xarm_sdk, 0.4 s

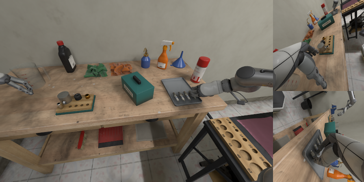R 554 -419 195, 64 1 -77, -2 100 0, 7, tips 16 34 134, 17 68 136, 7 47 81, -11 43 71. L 539 473 303, 1 0 -100, -58 82 0, 104, tips 9 10 133, 25 -112 135, 6 -113 135, -11 -113 131. Base. Head -8 42. Camera 137 -11 646, 73 -10 -67, -14 -99 0
right.set_servo_cartesian([554.0, -418.8, 194.6, -179.9, 40.0, -178.6])
right.set_gripper_position(60)
right.move_thumb(15.8, 33.9, 134.0)
right.move_index(16.9, 67.9, 135.8)
right.move_middle(6.9, 47.0, 80.6)
right.move_ring(-10.8, 43.3, 71.3)
left.set_servo_cartesian([539.0, 473.4, 302.9, -179.7, 0.2, -144.8])
left.set_gripper_position(850)
left.move_thumb(8.8, 10.0, 133.1)
left.move_index(24.9, -112.4, 134.9)
left.move_middle(6.5, -112.6, 135.3)
left.move_ring(-11.4, -113.2, 131.3)
base.move(0.0, 0.0, 0.0)
head.move(-7.9, 42.0)

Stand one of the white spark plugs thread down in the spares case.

right.set_servo_cartesian([556.9, -417.8, 181.4, -179.8, 40.0, -178.5])
right.set_gripper_position(62)
right.move_thumb(15.5, 33.8, 134.0)
right.move_index(16.6, 68.0, 135.3)
right.move_middle(6.8, 47.3, 80.3)
left.set_servo_cartesian([539.0, 473.4, 302.8, -179.7, 0.2, -144.8])
left.move_thumb(8.8, 9.9, 133.1)
base.move(-0.1, -0.1, 0.0)
